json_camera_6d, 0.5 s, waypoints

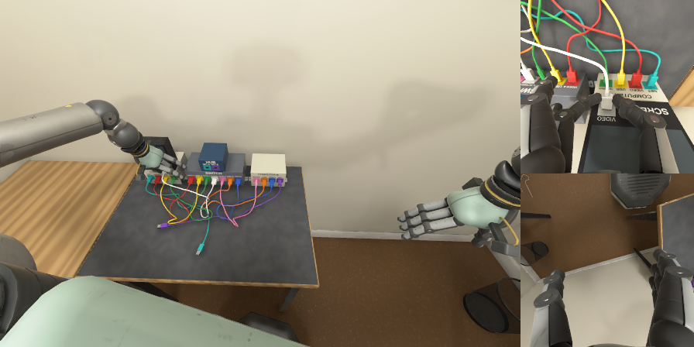R 414 137 448, 0 67 74, -97 -19 17, 126, tips 0 -75 145, 23 74 147, 0 74 147, -23 74 147. L -386 -11 782, 5 44 90, -100 -5 8, 13, tips 0 16 144, 23 -78 145, 0 -15 146, -23 -78 145. Base. Camera 701, 0 -67 -75
{"right": {"position": [0.414, 0.137, 0.448], "rotation": [-0.255, 0.720, -0.646, -0.967, -0.189, 0.171], "gripper": 0.126, "thumb": [0.000, -0.075, 0.145], "index": [0.023, 0.074, 0.147], "middle": [0.000, 0.074, 0.147], "ring": [-0.023, 0.074, 0.147]}, "left": {"position": [-0.386, -0.011, 0.782], "rotation": [-0.077, 0.898, -0.434, -0.996, -0.046, 0.083], "gripper": 0.013, "thumb": [0.000, 0.016, 0.144], "index": [0.023, -0.078, 0.145], "middle": [0.000, -0.015, 0.146], "ring": [-0.023, -0.078, 0.145]}, "base": [0.000, 0.000, 0.000]}

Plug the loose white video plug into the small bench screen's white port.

{"right": {"position": [0.414, 0.137, 0.448], "rotation": [-0.255, 0.720, -0.646, -0.967, -0.190, 0.171], "gripper": 0.126, "thumb": [0.000, -0.075, 0.145], "index": [0.023, 0.074, 0.147], "middle": [0.000, 0.074, 0.147], "ring": [-0.023, 0.074, 0.147]}, "left": {"position": [-0.385, -0.019, 0.787], "rotation": [-0.075, 0.890, -0.449, -0.995, -0.038, 0.091], "gripper": 0.000, "thumb": [0.000, -0.012, 0.129], "index": [0.023, -0.078, 0.145], "middle": [0.000, 0.027, 0.119], "ring": [-0.023, -0.078, 0.145]}, "base": [0.000, 0.000, 0.000]}
